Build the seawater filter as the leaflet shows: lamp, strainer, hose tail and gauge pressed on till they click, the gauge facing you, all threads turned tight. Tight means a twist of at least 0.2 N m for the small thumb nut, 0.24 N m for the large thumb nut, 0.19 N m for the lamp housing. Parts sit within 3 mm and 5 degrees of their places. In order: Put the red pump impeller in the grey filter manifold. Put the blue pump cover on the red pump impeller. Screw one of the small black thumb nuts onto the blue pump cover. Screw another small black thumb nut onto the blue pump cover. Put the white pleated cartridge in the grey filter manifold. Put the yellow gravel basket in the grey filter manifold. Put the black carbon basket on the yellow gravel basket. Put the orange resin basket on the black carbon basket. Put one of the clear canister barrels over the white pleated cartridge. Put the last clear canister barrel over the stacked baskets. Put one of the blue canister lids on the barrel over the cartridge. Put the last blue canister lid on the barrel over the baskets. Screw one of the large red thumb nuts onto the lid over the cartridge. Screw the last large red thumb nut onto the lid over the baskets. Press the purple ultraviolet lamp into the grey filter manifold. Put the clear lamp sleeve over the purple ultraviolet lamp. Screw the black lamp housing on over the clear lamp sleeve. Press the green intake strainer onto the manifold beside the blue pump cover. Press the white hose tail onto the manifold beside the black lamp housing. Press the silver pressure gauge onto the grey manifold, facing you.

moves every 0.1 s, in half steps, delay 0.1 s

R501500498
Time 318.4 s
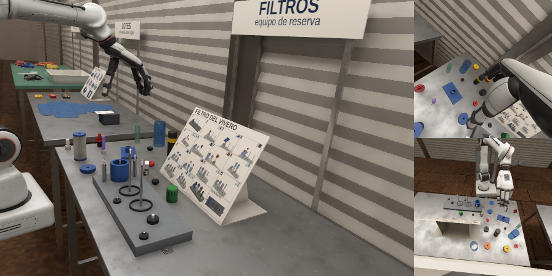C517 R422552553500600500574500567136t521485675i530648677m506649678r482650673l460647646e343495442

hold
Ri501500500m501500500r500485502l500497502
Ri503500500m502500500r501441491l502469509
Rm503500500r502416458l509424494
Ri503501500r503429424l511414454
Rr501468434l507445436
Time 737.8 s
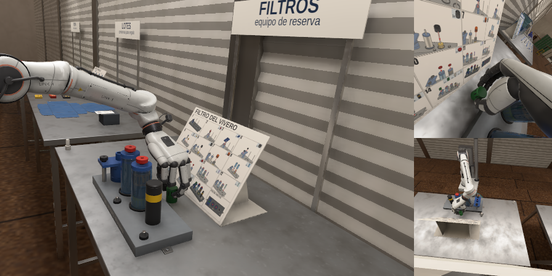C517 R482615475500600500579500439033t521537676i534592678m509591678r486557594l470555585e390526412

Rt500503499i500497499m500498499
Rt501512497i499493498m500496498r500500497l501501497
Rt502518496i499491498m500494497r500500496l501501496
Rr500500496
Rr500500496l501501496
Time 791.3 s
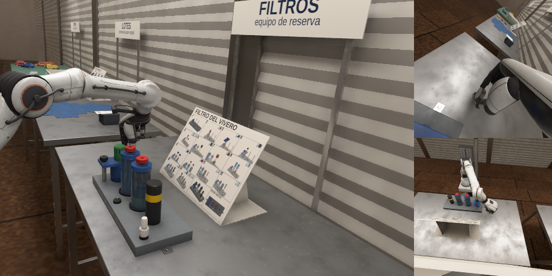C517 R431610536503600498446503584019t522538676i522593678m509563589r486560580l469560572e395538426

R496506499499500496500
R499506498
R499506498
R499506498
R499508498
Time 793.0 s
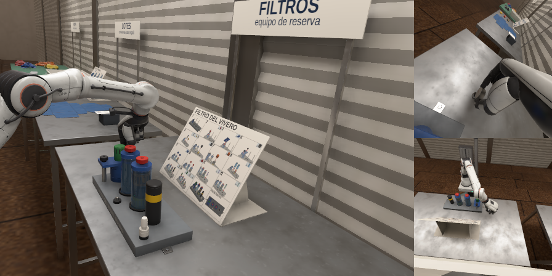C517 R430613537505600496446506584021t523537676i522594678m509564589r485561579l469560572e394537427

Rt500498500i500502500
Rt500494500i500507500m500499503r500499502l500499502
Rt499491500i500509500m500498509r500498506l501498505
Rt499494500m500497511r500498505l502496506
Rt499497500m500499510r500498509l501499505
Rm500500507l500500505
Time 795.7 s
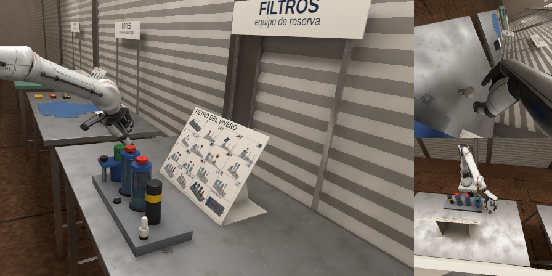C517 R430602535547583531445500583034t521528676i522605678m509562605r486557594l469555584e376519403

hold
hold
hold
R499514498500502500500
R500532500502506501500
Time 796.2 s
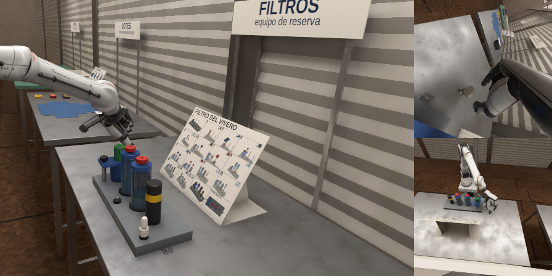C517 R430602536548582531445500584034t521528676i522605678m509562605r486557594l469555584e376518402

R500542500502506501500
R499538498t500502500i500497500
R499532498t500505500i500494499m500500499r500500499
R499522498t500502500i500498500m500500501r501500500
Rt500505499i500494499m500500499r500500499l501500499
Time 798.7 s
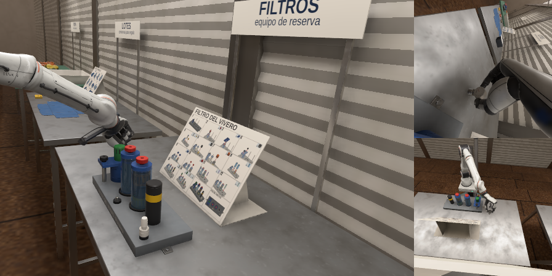C517 R430613536548582530448499585018t521538676i522593678m509561593r486558583l470557575e377519405

R499420483m500501497r499502498l500501498
R497408468
R495404451m500502498r500502499l500501499
R495412436
R497422424
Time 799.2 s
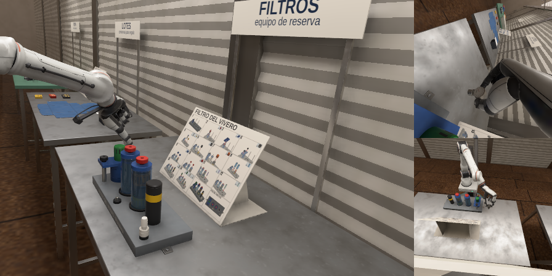C517 R429591528549582531447499585019t521538676i522593678m509563589r486560580l469559572e372516395

R495428415
R494436411
R494440405
R496446403496500501500
R497448401496498501500
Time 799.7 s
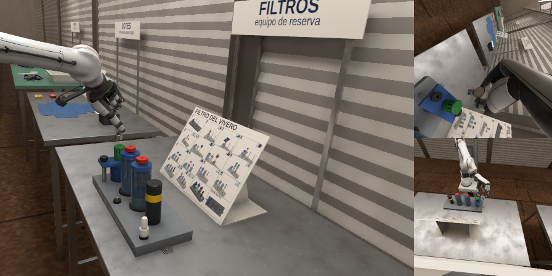C517 R427573505549581532447498585019t521538676i522593678m509564589r486560580l469559572e361513375

R502452399
R504454397
R511460397
R518468399
R529480398
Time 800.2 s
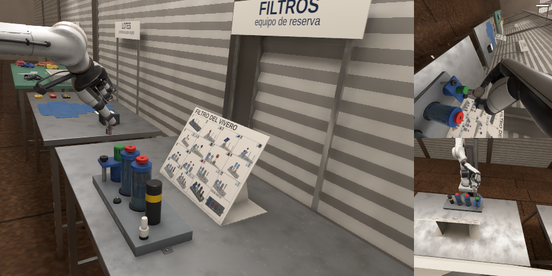C517 R428561478549581532446499584019t521538676i522593678m509564589r486560580l469559572e347515360

R539494401496500501500
R539528413
R537564429
R528590452
R520602466
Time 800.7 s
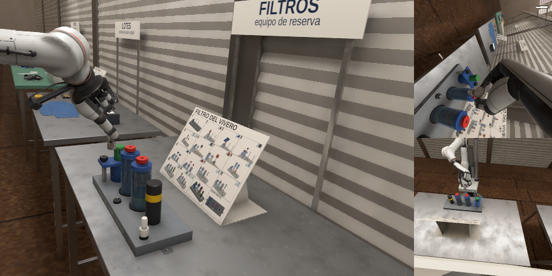C517 R437568455548581532446499584019t521538676i522592678m509564589r486560580l469559572e337517361

R510600480498500501500
R506594487
R502578492
R502564494
R501546496
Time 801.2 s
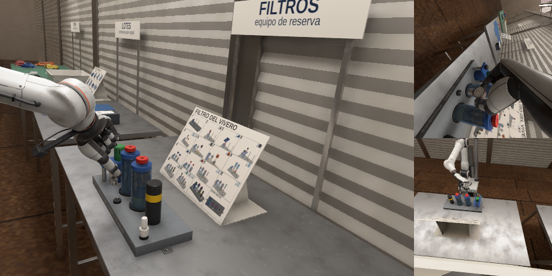C517 R439592451548582532446499584019t521538676i522593678m509564589r486560580l469559572e339516364

R499530496
R499514498
hold
hold
hold
hold
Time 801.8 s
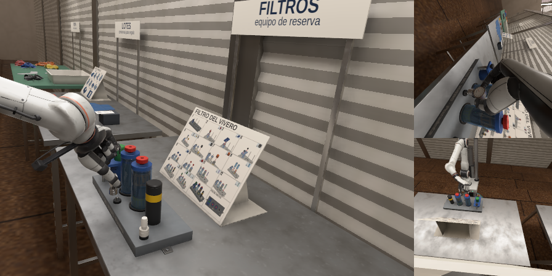C517 R440598451548582531446499584019t521538676i522593678m509564589r486560580l469559572e340516365

hold
hold
R500500500
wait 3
R502500501
R505504505499502498500
R504506507497502495500
R504506507497502495500
R504504507497502497500
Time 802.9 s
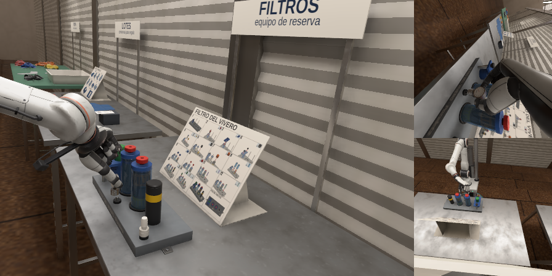C517 R440599452549582530447501584019t521538676i522592678m509564589r486560580l469559572e341515365

R504504507497502497500
R503506505
R499508502
R501510498
R501510498
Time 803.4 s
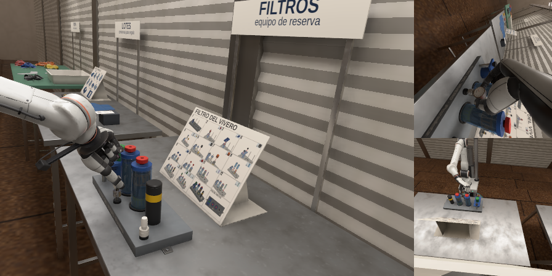C517 R441601454551581527448504585019t521538676i522593678m509564589r486560580l469559572e342515364

R501510498
R500510500
R500510500
R500510500
R499508498
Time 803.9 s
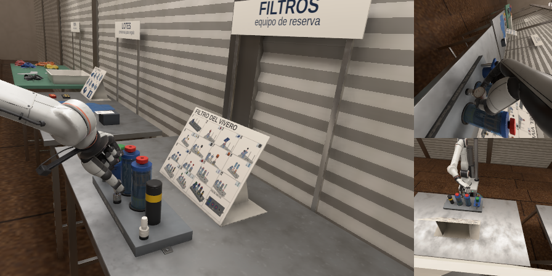C517 R441604454552581528448504585019t521538676i522592678m509564589r486560580l469559572e343515365

R500498500
hold
Rt504523494i503480495r500501499
R501500498
hold
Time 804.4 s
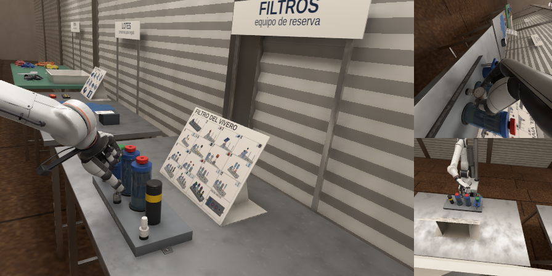C517 R441604454552581528448504585019t521538676i522592678m509564589r486560580l469559572e343515365

hold
R500502500t503527492i503475492
R500506500t504533489i505469489
R500512500t504534488i505468488
R500516500
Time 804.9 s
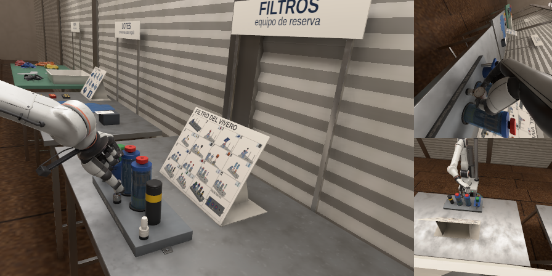C517 R441604454552581528448504585018t521538676i522593678m509564589r486561579l469559572e343515365

R500518500498500499500
R500518500
R500518500
R500518500t505533490i506467488
R500518500
R500520500
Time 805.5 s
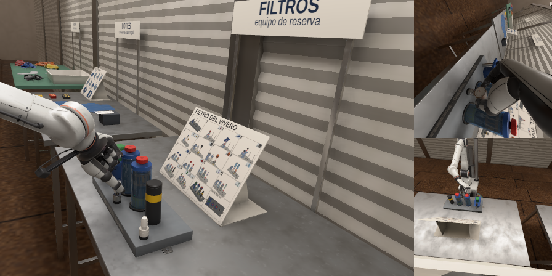C517 R441605454553580527448505585018t520538676i521592678m509564589r486561579l469559572e343515365

hold
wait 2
R502514501
R502508501
R502502501
R500498500
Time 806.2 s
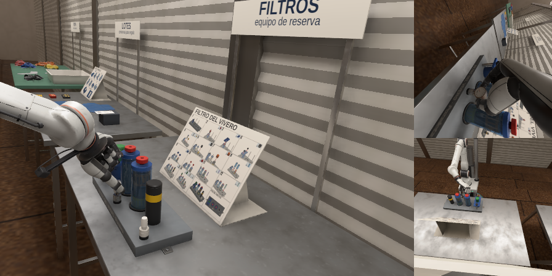C517 R441605454553581527448505585018t520538676i522592678m509564589r486561579l469559572e343515365

R500492500
R500490500
hold
Rt502533490
hold
hold
R501498498500500500500
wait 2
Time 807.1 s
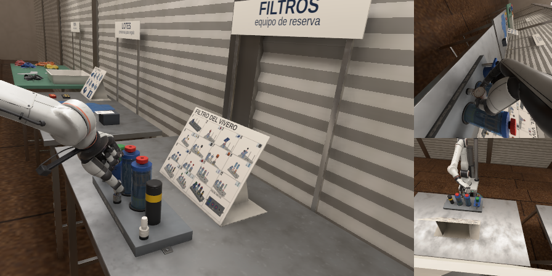C517 R442605454552581526448506585018t521538676i523592678m509564589r486561579l469559572e343515365

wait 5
Rt501523493i503476492
Rt500507498i500493498
Rt500499500i500501500
Rt500499500i500501500
Rt500498500i500501500
Rt500498500i500501500
R501502498t500494500i500506500m500499503r500499502l500499502
Ri499508499m500499508r500498506l501498505
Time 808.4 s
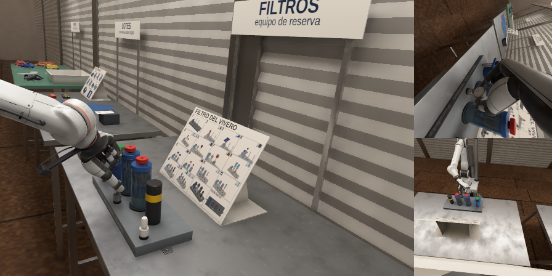C517 R442604454552581527448506585023t521535676i523595678m509564589r486561579l469559572e343515365

Rt500497501i499506500m500499508r500498505l502496506
Ri499502500m500500509r500498509l501498507
Rm500500508
Rm500500507r500499506l500500505
Rm500500503
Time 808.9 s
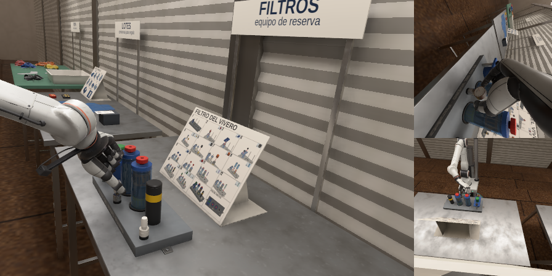C517 R442605454552581527448506585030t521531677i522602678m509562601r486558590l469556580e343515365

Rm500500502r500500503
Rl501500502
R500492500
R498468499502500501500
R496440499
R495416496
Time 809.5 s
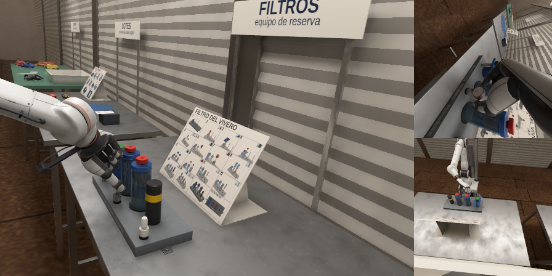C517 R442602454552581527448505585030t521531677i522602678m509562605r486557594l470556585e342515364

R493406496
R490400493
R488396492
R488402490
R490410491
